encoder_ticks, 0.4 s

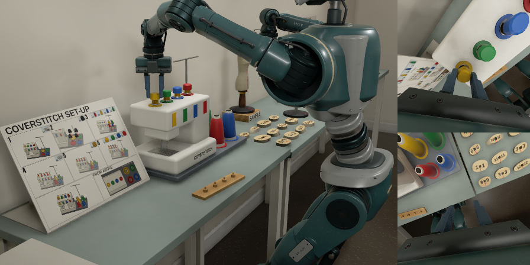R joints 101 75 -83 121 -79 103 -123, 361 -323 299, 1 0 -100, -18 -98 0, 46. L joints 119 16 -129 70 -52 76 159, 557 127 278, 0 0 -100, -87 -50 0, 31. Torso joints 377. Base. Camera -335 1295 599, 50 -81 -30, -85 -53 0
3196,2902,1104,3422,1151,3221,653,46,3405,2231,585,2843,1453,2907,3855,31,377,0,0,2048

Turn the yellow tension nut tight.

3196,2901,1104,3422,1151,3221,653,46,3369,2254,657,2841,1387,2944,3417,0,377,0,0,2048
